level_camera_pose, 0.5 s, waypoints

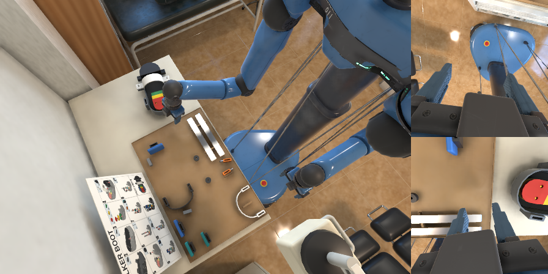R -156 976 450, -12 99 -3, -65 -6 76, 44. L 354 1017 148, 0 100 0, -50 0 87, 94. Base. Camera 1121, -1 94 34, 100 1 0
R461744362488599497435494576044 L588754287500600500450500587094 B500500500

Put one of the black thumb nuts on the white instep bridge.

R486765322500600500450501586044
